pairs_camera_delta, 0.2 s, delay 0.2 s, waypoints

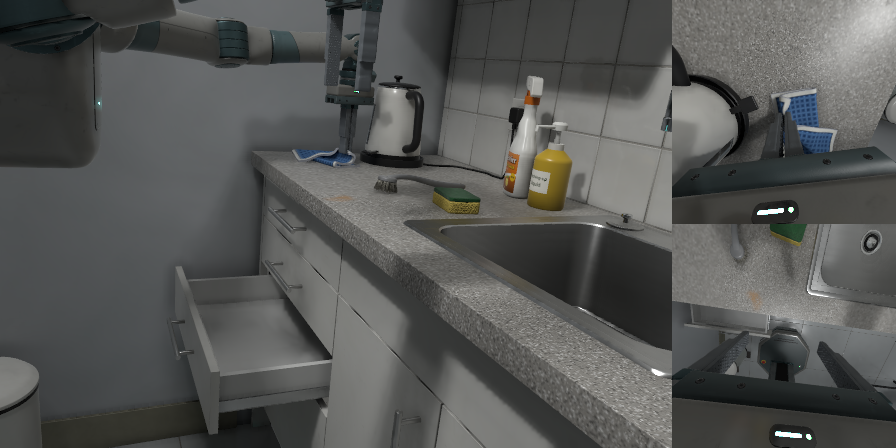R 17 -240 954, -9 96 27, 37 28 -89, 128. L 25 -201 1518, -9 96 26, -78 10 -62, 4. Camera 1168, 9 -96 -27

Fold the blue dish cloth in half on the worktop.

R: position x=+0 y=+0 z=+0 rotation rx=+0.1 ry=+0.0 rz=+0.0 | L: position x=+3 y=+18 z=+9 rotation rx=+0.2 ry=-0.7 rz=-0.5 grip=-4
